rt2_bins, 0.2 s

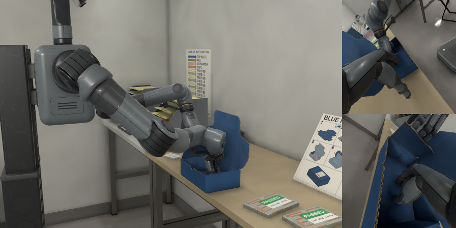R 591 1 821, 9 1 -100, 33 94 3, 34, tips 18 20 124, 26 70 125, 6 70 124, -15 71 121. L 556 176 930, -1 11 -99, -8 99 12, 83, tips 17 5 124, 28 -96 124, 6 -92 125, -17 -97 121. Base. Camera -1 -1288 1344, 31 93 -18, 95 -31 -2

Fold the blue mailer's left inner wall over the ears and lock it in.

0 128 128 128 128 128 128 204 128 129 128 128 128 128 128 128 128 128 128 128 134 114 119 114 127 128 49 128 128 128 127 133 128 128 131 128 128 131 128 128 128 128
